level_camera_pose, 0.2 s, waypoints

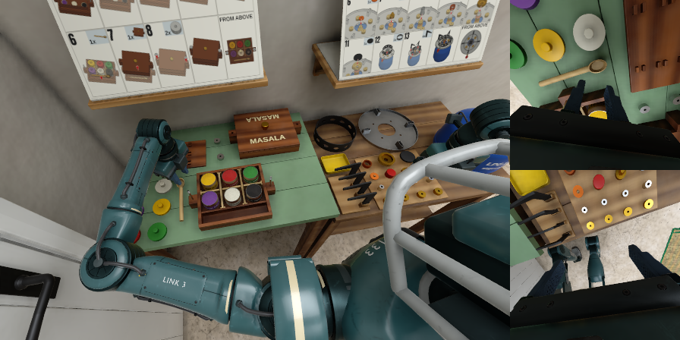R 446 532 314, 0 100 0, 100 0 6, 110. L -256 614 381, 1 100 0, 35 -1 94, 34. Base. Camera 686, -3 84 54, 100 3 0
R612633328500600500600500506110 L436653345501600500535499594034 B500500500

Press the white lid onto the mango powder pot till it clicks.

L418656345500600500535500594034
